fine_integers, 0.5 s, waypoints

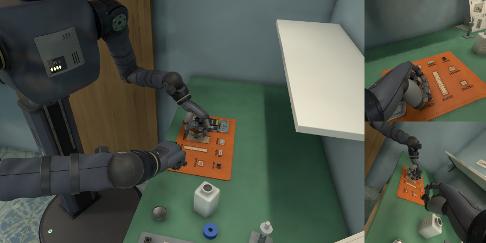R 519 15 118, 5 35 -94, -12 93 34, 0, tips 33 78 95, 29 109 122, 6 40 64, -10 38 59, -22 38 54. L 435 257 22, 25 -40 -88, -89 -45 -5, 4, tips 18 -32 107, 18 -59 108, 7 -43 69, -10 -41 61, -22 -40 55. Camera 848 -370 670, -48 63 -61, 79 62 1
51861,1478,11841,-1759,30211,5380,0,3317,7774,9479,2914,10937,12166,559,4027,6411,-959,3813,5908,-2207,3794,5430,43456,25663,2171,24265,-15132,6340,404,1774,-3201,10672,1816,-5870,10834,670,-4341,6874,-994,-4076,6132,-2170,-4044,5533

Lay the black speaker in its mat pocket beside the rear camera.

51880,1537,11840,-1796,30178,5426,0,3308,7792,9462,2910,10957,12159,561,4041,6424,-953,3721,5967,-2198,3796,5421,50212,18503,1579,24298,-15040,6483,75,1737,-3378,10603,1844,-5551,10688,663,-4337,6922,-1009,-4007,6161,-2137,-4044,5526
